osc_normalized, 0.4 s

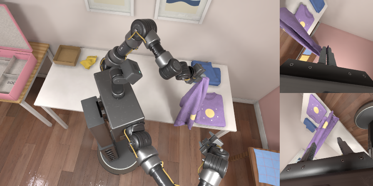R 444 -368 1361, 34 54 -77, -78 -29 -55, 70. L 538 -69 1526, 81 -3 -58, 58 7 81, 5. Base. Camera -33 -454 2344, 21 44 -88, 93 -37 4

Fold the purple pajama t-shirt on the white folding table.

[0.000, 0.004, 0.002, 0.000, 0.000, 0.000, -0.28, -0.005, 0.004, 0.001, 0.000, 0.000, 0.000, 1.00, -0.002, 0.000, 0.099]
